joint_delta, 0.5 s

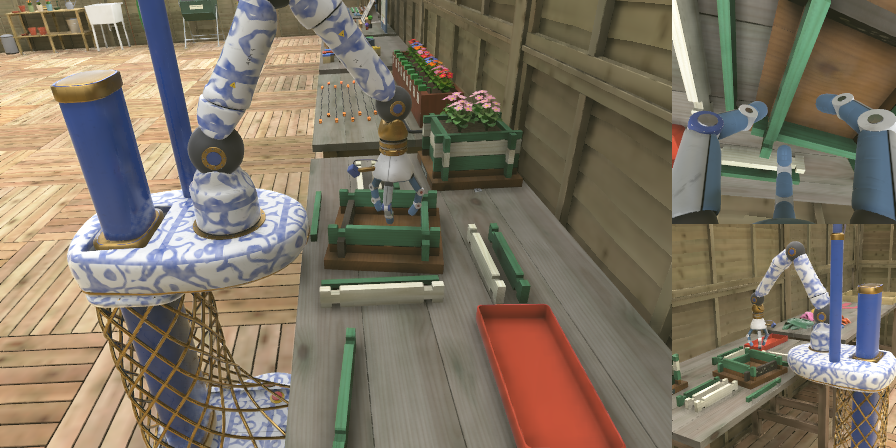R joints -7 20 0 124 0 35 -62, 428 46 139, 1 0 -100, 35 94 0, 62, tips 0 -28 147, 38 23 146, -38 23 147. Torso joints 589. Base. Camera 321 -915 661, -2 87 -49, 100 0 -5

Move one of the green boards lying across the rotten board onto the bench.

R511484528570481450419501t500499500i500500500m500500500 B500500500
